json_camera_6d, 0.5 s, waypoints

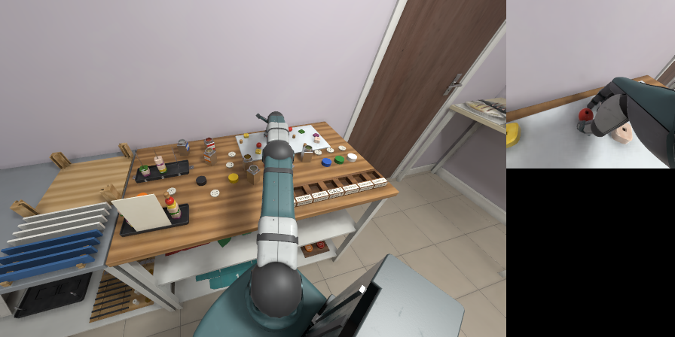R 85 -209 1123, -37 46 81, 59 -56 58, 18, tips 15 24 125, 15 71 125, 6 44 74. Base. Head -42 44. Camera 1521, 0 -72 -69
{"arm": {"position": [0.085, -0.209, 1.123], "rotation": [-0.722, -0.689, 0.061, 0.586, -0.563, 0.583], "gripper": 0.018, "thumb": [0.015, 0.024, 0.125], "index": [0.015, 0.071, 0.125], "middle": [0.006, 0.044, 0.074]}, "base": [0.000, 0.000, 0.000], "head": [-0.731, 0.767]}

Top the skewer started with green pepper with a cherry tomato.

{"arm": {"position": [0.085, -0.207, 1.125], "rotation": [-0.722, -0.689, 0.060, 0.586, -0.563, 0.583], "gripper": 0.000, "thumb": [0.015, 0.034, 0.123], "index": [0.016, 0.061, 0.123], "middle": [0.007, 0.044, 0.072]}, "base": [0.000, 0.000, -0.001], "head": [-0.731, 0.767]}
